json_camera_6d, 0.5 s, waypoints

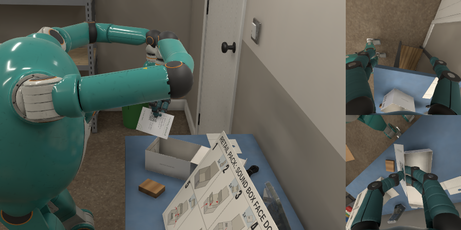R -51 -7 1382, -15 95 26, 44 -17 88, 0, tips 0 -5 143, 12 6 146, -12 7 146. L -81 -90 1735, -4 89 45, 96 -9 25, 118, tips 0 68 146, 12 -67 147, -12 -67 147. Base. Camera 834, 4 -89 -46
{"right": {"position": [-0.051, -0.007, 1.382], "rotation": [-0.886, -0.244, 0.394, 0.439, -0.169, 0.882], "gripper": 0.000, "thumb": [0.000, -0.005, 0.143], "index": [0.012, 0.006, 0.146], "middle": [-0.012, 0.007, 0.146]}, "left": {"position": [-0.081, -0.090, 1.735], "rotation": [-0.266, -0.443, 0.856, 0.963, -0.089, 0.253], "gripper": 0.118, "thumb": [0.000, 0.068, 0.146], "index": [0.012, -0.067, 0.147], "middle": [-0.012, -0.067, 0.147]}, "base": [0.000, 0.000, 0.000]}

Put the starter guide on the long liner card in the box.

{"right": {"position": [-0.051, -0.007, 1.382], "rotation": [-0.885, -0.245, 0.395, 0.441, -0.171, 0.881], "gripper": 0.000, "thumb": [0.000, 0.007, 0.138], "index": [0.012, -0.015, 0.134], "middle": [-0.012, -0.012, 0.135]}, "left": {"position": [-0.081, -0.090, 1.734], "rotation": [-0.266, -0.443, 0.856, 0.963, -0.089, 0.254], "gripper": 0.118, "thumb": [0.000, 0.068, 0.146], "index": [0.012, -0.067, 0.147], "middle": [-0.012, -0.067, 0.147]}, "base": [0.062, -0.046, 0.078]}
